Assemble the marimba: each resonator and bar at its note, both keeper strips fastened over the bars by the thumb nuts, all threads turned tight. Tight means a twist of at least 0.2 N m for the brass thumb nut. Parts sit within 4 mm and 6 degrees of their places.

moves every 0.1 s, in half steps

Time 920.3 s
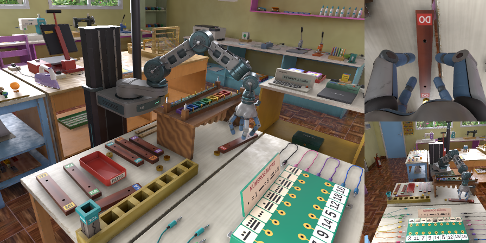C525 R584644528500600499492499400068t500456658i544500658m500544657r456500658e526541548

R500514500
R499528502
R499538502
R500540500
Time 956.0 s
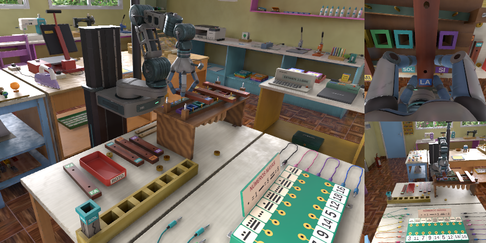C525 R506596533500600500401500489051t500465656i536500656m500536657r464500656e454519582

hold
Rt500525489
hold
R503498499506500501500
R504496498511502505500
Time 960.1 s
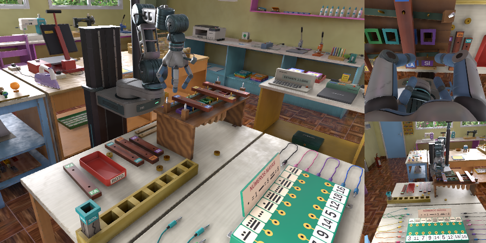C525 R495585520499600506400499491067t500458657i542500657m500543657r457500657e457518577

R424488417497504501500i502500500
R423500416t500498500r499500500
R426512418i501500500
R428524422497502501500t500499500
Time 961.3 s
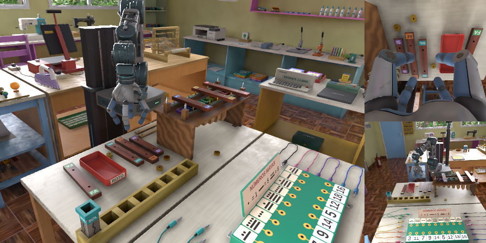C525 R453610473500600504400500495069t500456657i544500657m500544657r456500658e451513538

R436562429
R436562429497502501500
R436562429497504501500
R436562429496504500500
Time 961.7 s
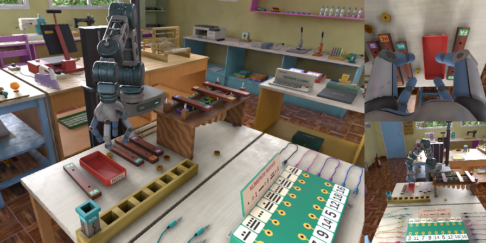C525 R439623458500600503400500498069t500456657i544500657m500544657r456500658e445516518

R436562429
R436562429496502500500
R437562427
R439562431
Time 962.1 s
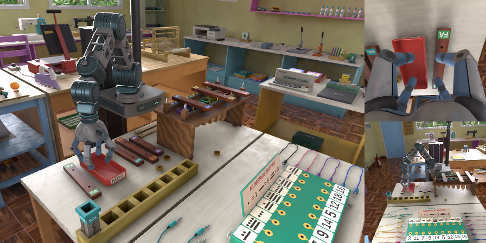C525 R426636444500600502400500499069t500456657i544500657m500544657r456500658e436525500

R446556440497502501500
R457546452494502501500
R478526472
R493510489497500501500
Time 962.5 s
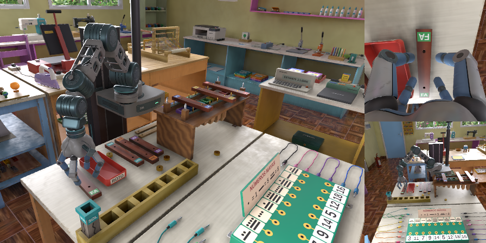C525 R419644435500600500400500500069t500456657i544500657m500544657r456500658e430534490

hold
hold
hold
R502516501
R500532500500502500500
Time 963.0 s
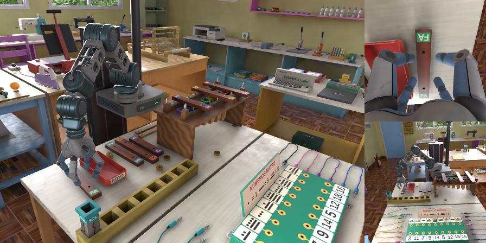C525 R419645435500600500400500500069t500456657i544500657m500544657r456500658e430534490

R500536500
R500530500
R500518500
R497506498
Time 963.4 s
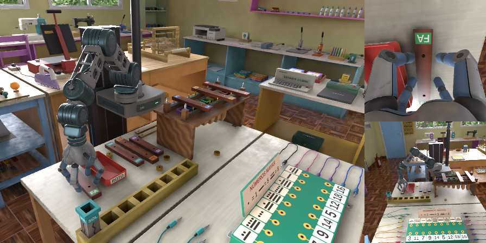C525 R419652435500600500400500500069t500456657i544500657m500544657r456500658e429538487

R493500493
R489498488
R492500490
hold
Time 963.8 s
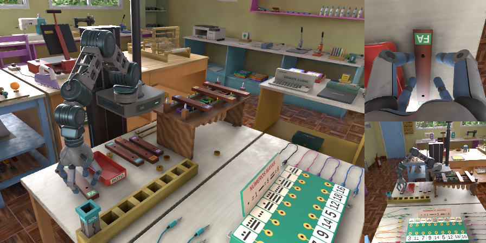C525 R417652433500600500400500501069t500456657i544500657m500544657r456500658e428539486

R501504503
R504506505
R506512506
R505514503
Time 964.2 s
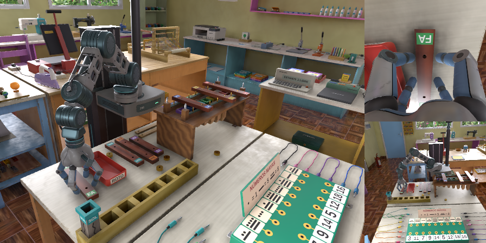C525 R417653434500600500400500500069t500456657i544500657m500544657r456500658e428539486

R502512501
hold
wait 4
R499500502
hold
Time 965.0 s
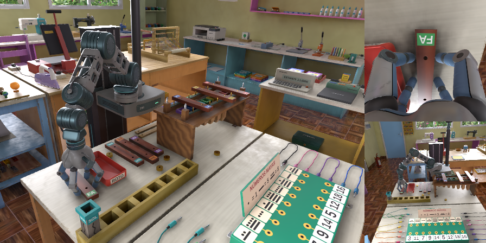C525 R418655434500600500400500500069t500456657i544500657m500544657r456500658e428540485

hold
hold
Rt500504500i495500500m500495500r505500500
hold
Rt500504500r505500500
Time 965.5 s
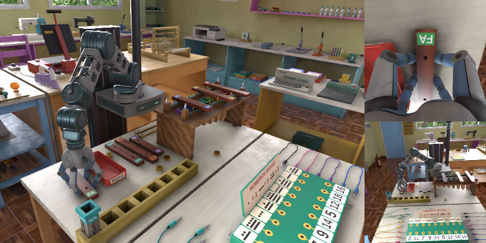C525 R418655434500600500400500500062t500459657i540500657m500540657r460500658e428540485

Rt500504500i495500500m500496500r505500500
Rt500504500m500496500r501500500
Rt500501500i501500500m500501500
Rt500510497i484500495m500484495r518500494
Rt500521492i467500486m500467486r534500485
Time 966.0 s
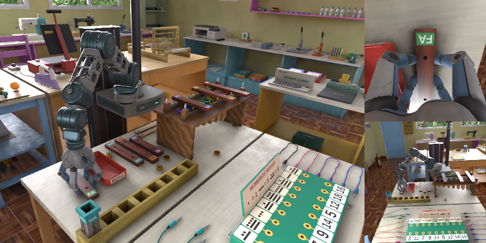C525 R418655434500600500400500500055t500463657i537500657m500537657r463500657e428540485

Rt500528487i456500476m500456476r544500476
Ri458500477
hold
Rr541500477
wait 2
R502470501
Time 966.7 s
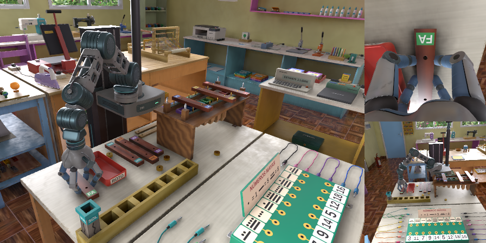C525 R418655434500600500400500500052t500465656i536500657m500536657r465500657e428540485

R507442507
R531428522
R556430539500498500500
R572434550
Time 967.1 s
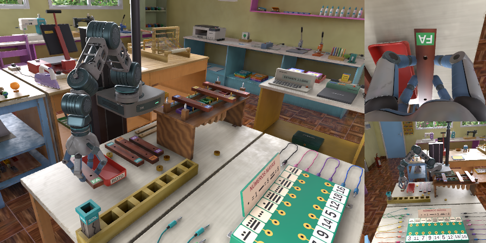C525 R424642439500600499400500500052t500465656i536500657m500536657r465500657e434530494

R575440557
R575442557
R575442557502498501500e540460568
R577442558
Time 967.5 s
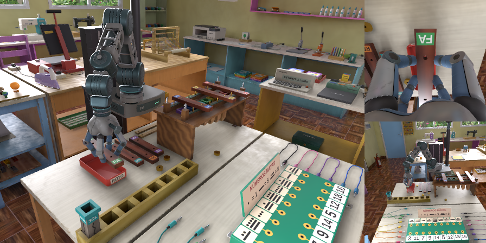C525 R439629450500600499400500499052t500465656i536500657m500536657r465500657e444520508

R575442557503498499500
R577442558
R575442557503498499500
R574442558
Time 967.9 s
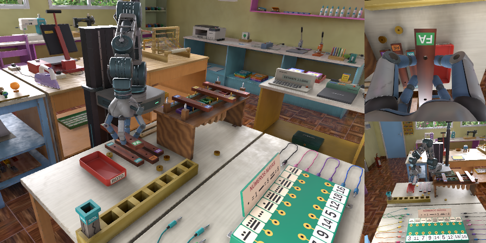C525 R455617463500600500400500498052t500465656i536500657m500536657r465500657e451515525

R574442558500498500500
R574442558
R573442560503498499500
R573442560503498499500
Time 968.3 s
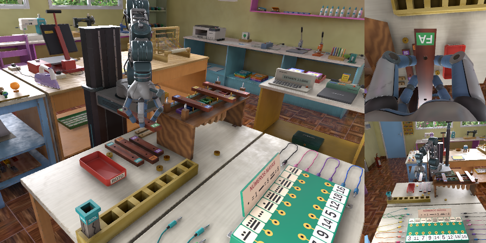C525 R471605475500600499400500497052t500465656i536500657m500536657r465500657e456513541

R574442558
R575440561
R573442560503498499500
R572444562
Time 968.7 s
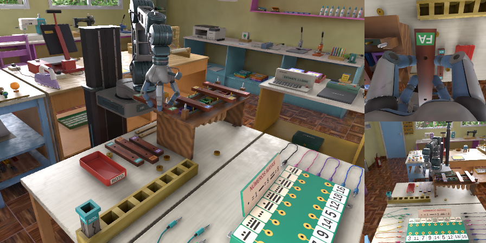C525 R486592488500600500400500496052t500465656i536500657m500536657r465500657e458513554

R574450563500498500500
R578468568500498500500
R583488571e510502522
R582504573503498499500
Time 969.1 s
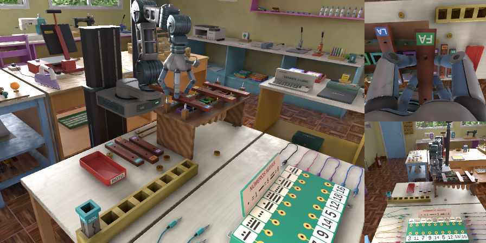C525 R502586503500600499400500495052t500465656i536500657m500536657r465500657e460514561

R582512573
R581518574500496500500
R581520574t500525489i459501476m500458476r541501477
R578520575
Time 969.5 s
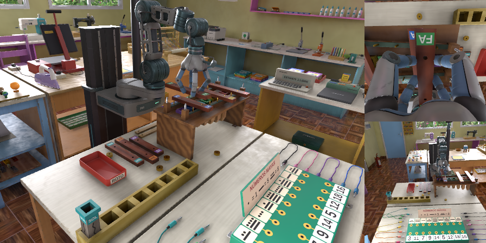C525 R519589518499600499400499493052t500465656i536500657m500536657r465500657e465514565

R577520574501498498500
R578520575
R577520574
R566518567501498498500
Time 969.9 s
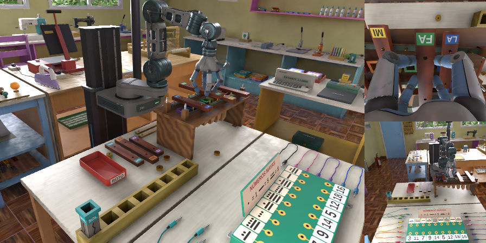C525 R536593534500600500400500492052t500465656i536500657m500536657r465500657e473513567

R552516553
R529508530
R511502509
hold
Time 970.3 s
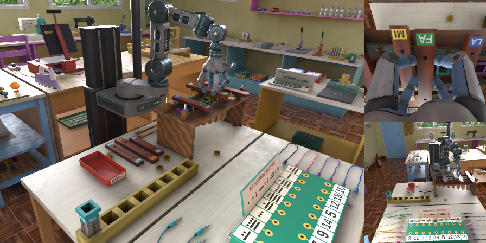C525 R543596542500600500400500491052t500465656i536500657m500536657r465500657e478513568

Ri459501476r541501477
Ri459501476r541501477
Ri459501476r541501477
Ri459501476r541501477
Ri459501476r541501477
R499498497i459501476r541501477
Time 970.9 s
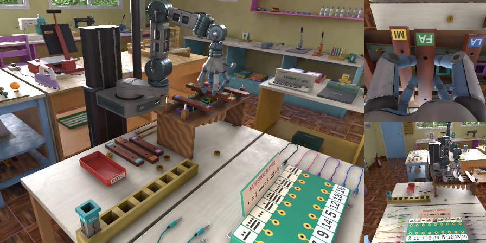C525 R543596541500600500400500491052t500465656i536500657m500536657r465500657e478513568

Ri459501476r541501477
Ri459501476r541501477
Ri459501476r541501477
Ri459501476m500458475r541501477
R500504500i459501476r541501477
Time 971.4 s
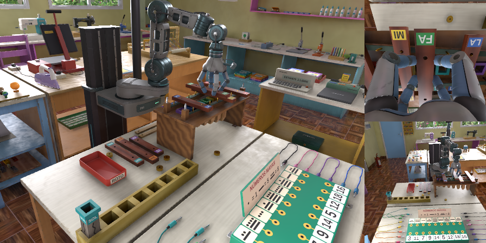C525 R543595541500600500400500491052t500465656i536500657m500536657r465500657e478513568

R499510502i459501476r541502477
R499516502i459502476r541502477
R499518502i459502476r541502477
R500520500i459502476r541502477
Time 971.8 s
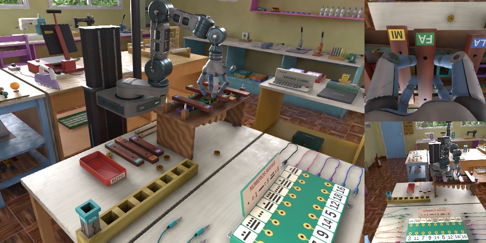C525 R543599541500600500400500491052t500465656i536500657m500536657r465500657e478513568

R500522500i459502476r541502477
R500524500i459502476r541502477
R500522500i459502476r541502477
R500516500i459502476r541502477
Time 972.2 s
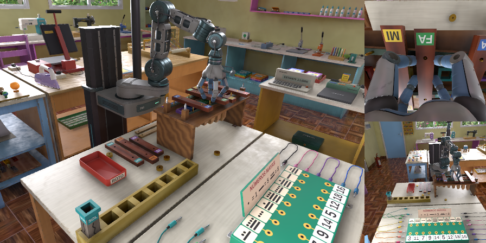C525 R543604541500600500400500491052t500465656i536500657m500536657r465500657e480513567

Ri459502476r541502477
Ri459502476r541502477
Ri459502477r541502478
Ri459502477r541502478
Rt500519493i468501484m500467484r532501485
Rt500507498i488501496m500488496r512501496
Rt500499500i501500500m500501500r499500500
Rt500497500i503500500m500503500r497500500
Rt500497500i503500500m500503500r497500500
hold
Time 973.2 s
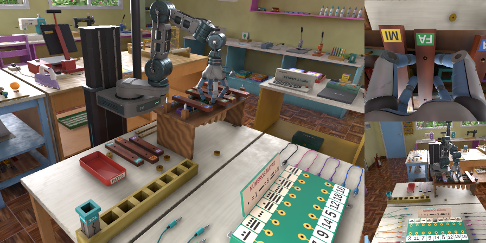C525 R543604541500600500400500491061t500460656i540500657m500540657r460500657e480513567

hold
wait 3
R495462497t500499500i501500500m500501500r498500500
R484424492
R455416481i502500500m500502500r498500500e446500504
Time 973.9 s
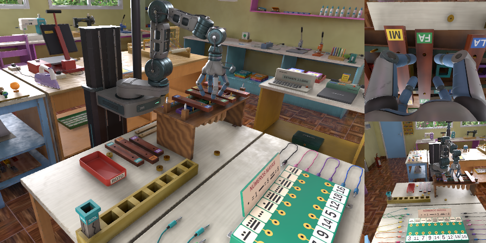C525 R541597541501600500400501491062t500459656i541500657m500541657r459500657e477513568

R428434469t500498500i503500500m500503500r498500500
R409456457501498503500r498500500
R399472454t500498501
R395480453t500498501
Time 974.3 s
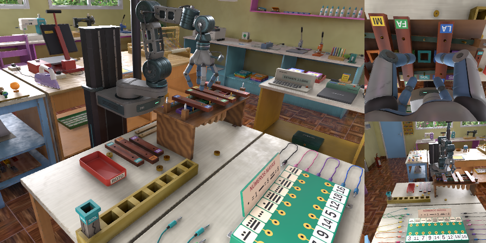C525 R524586533501600500400501491067t500457657i543500657m500543657r457500657e463514570

R392482454r499500500
R394482455
R395482453
R395484453e460520511
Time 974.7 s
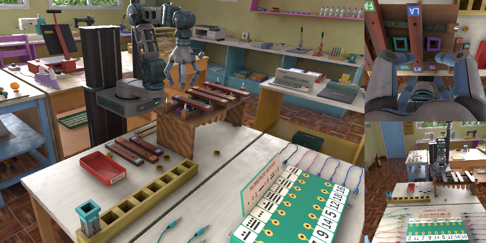C525 R503582523501600500400501491068t500456657i544500657m500544657r456500657e452519575

R393488452e467518508
R393494452e473516505
R395500453e481512500
R399516454502498501500e483508497
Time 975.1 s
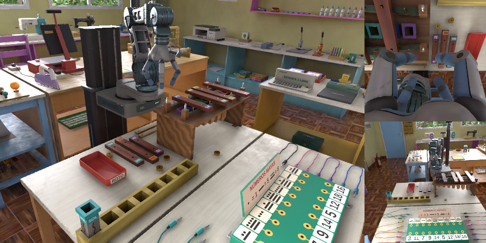C525 R480580513500600500400500491068t500456657i544500657m500544657r456500657e447522577

R406536458e486506492
R421564465e487502490
R439582473
R461570483
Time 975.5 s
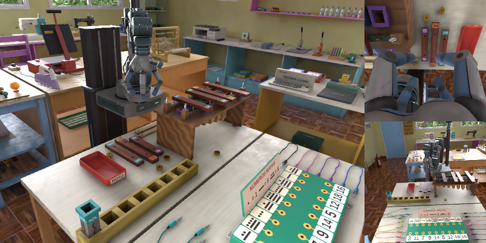C525 R464592506501600501401501490068t500456657i544500657m500544657r456500657e446523575

R476548490
R484534492
R485532493e520496498
R485532490e556488497
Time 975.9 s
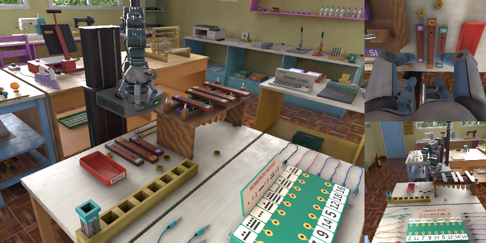C525 R459601503500600501401500490068t500456657i544500657m500544657r456500657e447522573

R486532492e591480491
R476548490e600470468
R462570486e580464437
R451588481e539468411
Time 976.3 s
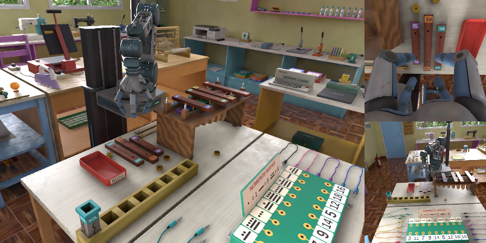C525 R454611501500600501401500490068t500456657i544500657m500544657r456500657e465516565

R447596479e501478397
R447600479e477492389
R448600477e463506385
R453592478e457518395
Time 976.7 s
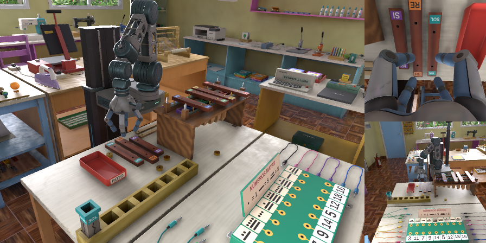C525 R443632496501600501401501490068t500456657i544500657m500544657r456500657e461514541

R458580481e457526414
R471556486e469526443
R488526493
hold
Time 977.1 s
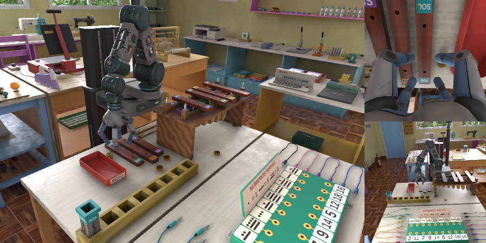C525 R437644494500600501401500490068t500456657i544500657m500544657r456500657e455518528

R500500500
hold
R500502500
R500512500
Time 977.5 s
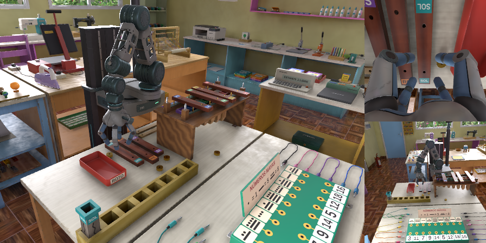C525 R437645494500600500401500490068t500456657i544500657m500544657r456500657e455518528

R501522498e497514486
R501528498e499522487
R500530500e497522489
R500526500e492516483
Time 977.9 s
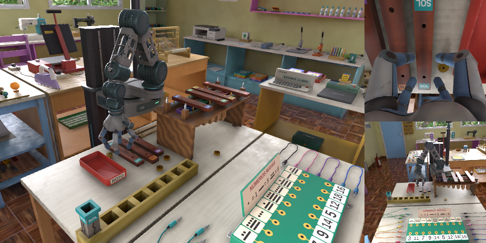C525 R437651493500600501401500490068t500456657i544500657m500544657r456500657e454522525

R498520499e492510486
R498510499e495506492
R498504499
R494500491
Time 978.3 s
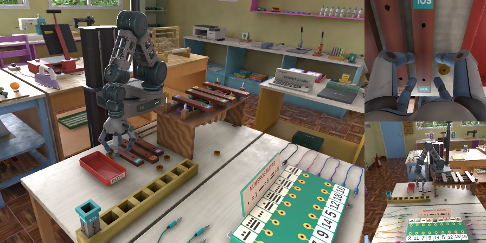C525 R437653493500600501401500490069t500456657i544500657m500544657r456500657e453524523

R490500486
R492500490
hold
R500502500
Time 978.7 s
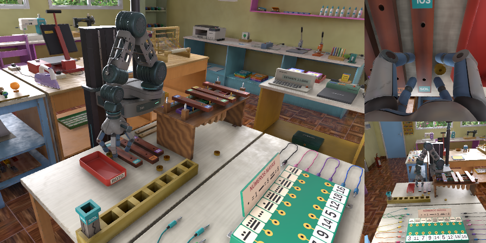C525 R436653491500600500401500490069t500456657i544500657m500544657r456500657e452524522

R502504504
R502510504
R502512504
R502508501
